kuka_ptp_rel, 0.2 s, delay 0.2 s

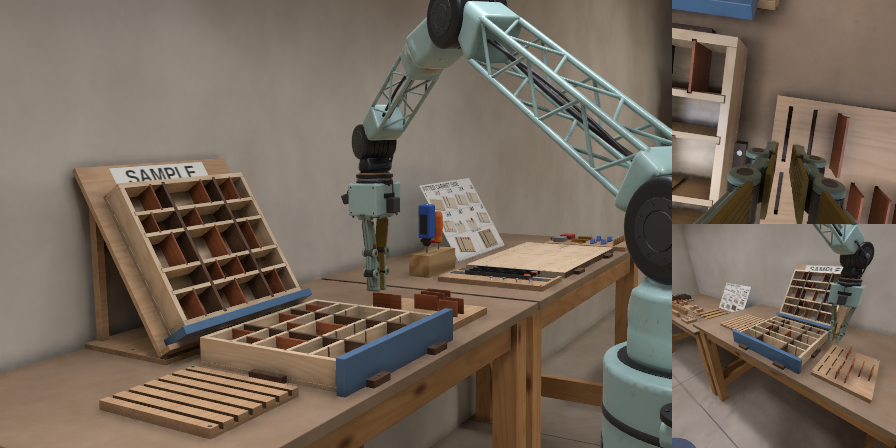R joints 31 54 71 1 55 -33, 849 -498 103, -1 2 -100, 3 -100 -2, 16. Torso joints 149. Camera -177 1108 477, 58 -81 -12, -82 -58 -2

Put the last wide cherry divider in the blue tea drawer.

PTP_REL {A1 0.94, A2 1.80, A3 -3.58, A4 0.01, A5 1.78, A6 -0.95}
